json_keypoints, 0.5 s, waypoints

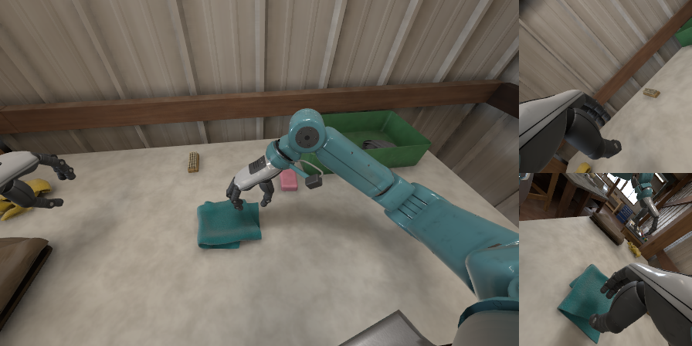R 452 -124 98, 1 2 -100, 28 96 2, 42, tips 15 18 124, 21 76 126, 4 75 125. L 564 240 193, 35 -12 -93, -87 32 -37, 39, tips 15 -20 124, 21 -74 125, 4 -74 125. Base. Head -22 45. Camera 171 -30 498, 66 -27 -71, -37 -93 0
{"right": {"points": [451.5, -126.4, 217.5, 443.6, -154.0, 96.9, 461.3, -94.3, 98.2], "thumb": [14.7, 18.2, 124.3], "index": [21.2, 75.6, 125.6], "middle": [4.2, 75.4, 125.4]}, "left": {"points": [521.3, 254.7, 304.5, 537.8, 249.5, 182.1, 589.7, 230.7, 204.3], "thumb": [14.7, -19.9, 124.5], "index": [21.1, -74.4, 125.3], "middle": [4.1, -74.4, 125.3]}, "base": [0.0, 0.0, 0.000], "head": [-0.384, 0.784]}

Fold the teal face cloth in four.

{"right": {"points": [442.2, -131.5, 166.8, 439.3, -144.2, 45.3, 452.4, -99.9, 49.2], "thumb": [15.4, 30.5, 122.9], "index": [21.2, 66.0, 124.1], "middle": [4.2, 69.9, 124.9]}, "left": {"points": [521.7, 255.3, 305.0, 537.6, 249.5, 182.6, 589.5, 230.9, 204.5], "thumb": [14.8, -19.6, 124.5], "index": [21.1, -74.2, 125.3]}, "base": [0.2, 0.4, 0.000], "head": [-0.385, 0.783]}
